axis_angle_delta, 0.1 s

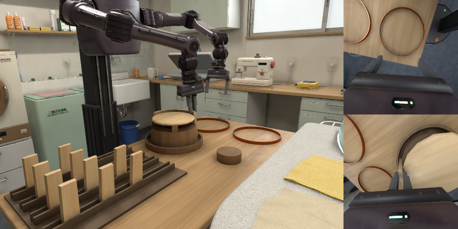R 483 45 141, 4 9 -99, -47 -88 -10, 11. L 450 357 171, 0 -21 -98, -100 -4 0, 100. Base. Camera 1020 -853 401, -57 78 -26, 81 58 -3

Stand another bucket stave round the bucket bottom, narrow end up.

right position: -0.1 0.0 -0.5; gripper: 0.0
left position: 0.0 0.0 0.0
base: 0.0 0.0 0.0
